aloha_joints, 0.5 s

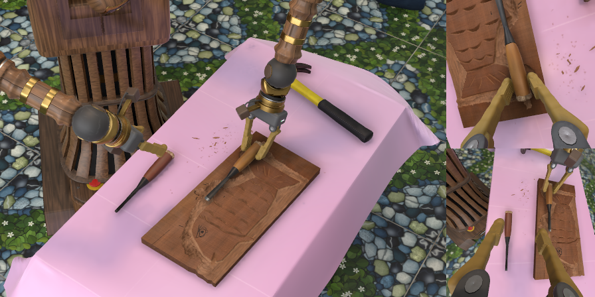R joints 92 12 69 71 142 60 -85, 455 61 169, -36 54 -76, 83 55 0, 60. L joints 118 42 6 111 -28 0 -59, 412 316 42, 25 -31 -92, -77 -64 0, 27. Torso joints 107. Camera 1546 -22 1386, -64 15 -75, 20 98 2
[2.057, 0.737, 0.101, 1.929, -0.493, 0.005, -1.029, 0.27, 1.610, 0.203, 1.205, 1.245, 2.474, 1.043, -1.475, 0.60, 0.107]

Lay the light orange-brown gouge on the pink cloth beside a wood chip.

[2.111, 0.737, 0.080, 1.952, -0.492, -0.020, -1.027, 0.00, 1.604, 0.194, 1.218, 1.245, 2.488, 1.001, -1.435, 0.60, 0.107]
